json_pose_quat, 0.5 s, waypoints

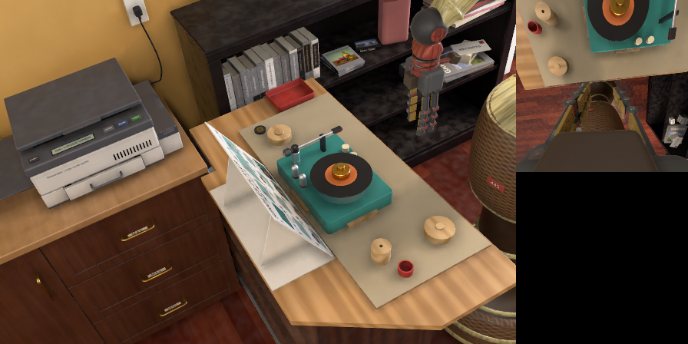R 410 -134 255, 0 -1 -100, -21 -98 1, 48. Camera 1277 582 1207, -33 -63 -71, -81 57 -13
{"arm": {"position": [0.410, -0.134, 0.255], "rotation": [0.007, 0.994, -0.106, -0.001], "gripper": 0.048}}

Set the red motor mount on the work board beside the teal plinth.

{"arm": {"position": [0.561, -0.006, 0.250], "rotation": [0.000, 0.986, -0.168, 0.003]}}
